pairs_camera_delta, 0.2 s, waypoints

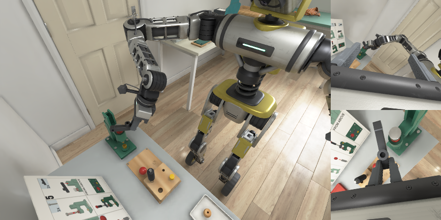R -122 59 619, -43 72 54, -13 -65 75, 15. L 278 -12 249, -86 -30 41, 43 -86 27, 110. Camera 700, -1 -71 -71

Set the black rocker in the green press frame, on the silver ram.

R: position x=-12 y=-16 z=-13 rotation rx=-1.4 ry=+6.5 rz=+6.6 grip=-15 | L: position x=+0 y=+0 z=+0
